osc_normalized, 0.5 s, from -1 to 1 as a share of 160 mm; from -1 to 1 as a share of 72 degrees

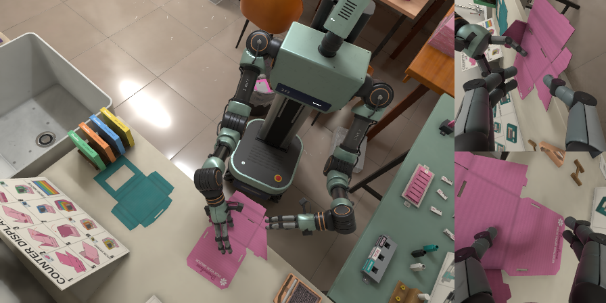R 734 -54 52, 40 57 -72, 83 12 55, 105, tips 0 -61 145, 12 60 147, -12 60 147. L 641 69 67, 34 -80 -49, -24 43 -87, 40, tips 0 29 145, 12 -28 147, -12 -28 147. Base. Camera 950 -99 1039, -46 -8 -89, -39 91 12

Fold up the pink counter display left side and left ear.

[0.000, 0.000, 0.000, 0.000, 0.000, 0.000, -0.67, 0.000, 0.000, 0.000, 0.000, 0.000, 0.000, 0.000, 0.000, 0.000, -0.028, 0.039, -0.027, -0.001, -0.031, -0.008, 0.37, 0.000, 0.000, 0.000, 0.000, 0.000, 0.000, 0.000, 0.000, 0.000, 0.000, 0.000, 0.000]
